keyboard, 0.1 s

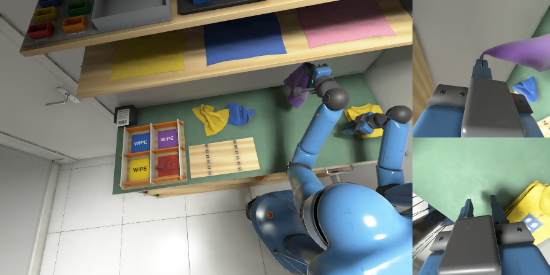R 615 941 406, -29 94 19, 56 1 83, 42. L 342 644 558, -10 35 93, 3 94 -34, 3. Base. Camera 1044, -10 92 38, 99 11 0

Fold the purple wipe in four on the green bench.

L> x3
